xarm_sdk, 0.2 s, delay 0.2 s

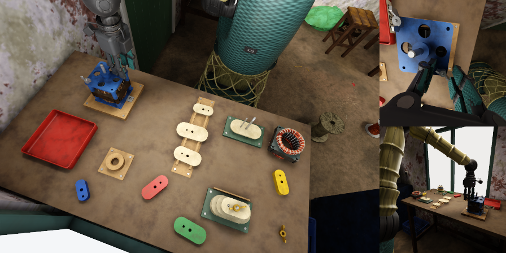R 599 -414 140, 1 0 -100, -99 17 -1, 40. Camera 979 -91 642, -44 -7 -89, -32 94 9
arm.set_servo_cartesian([599.1, -414.2, 140.0, -179.6, 0.1, -99.9])
arm.set_gripper_position(302)

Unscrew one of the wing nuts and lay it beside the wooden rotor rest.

arm.set_servo_cartesian([594.5, -373.5, 146.1, -179.6, 0.1, -113.0])
